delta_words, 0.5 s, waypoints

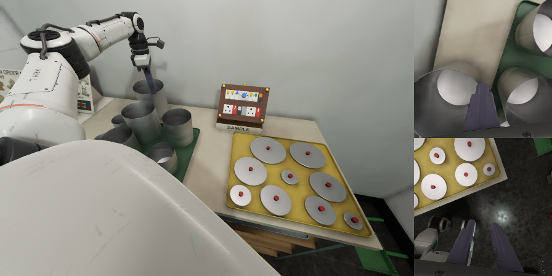R 363 239 11, 0 100 1, 74 1 -67, 32. L -265 324 641, 0 100 2, 23 2 -97, 0. Base. Head 42 46. Camera 507, 0 72 70, 100 0 0

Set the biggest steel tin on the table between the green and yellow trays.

R left 2 away 5 tipaway 0 L down 5 away 5 tipaway 0 open 5 E499500
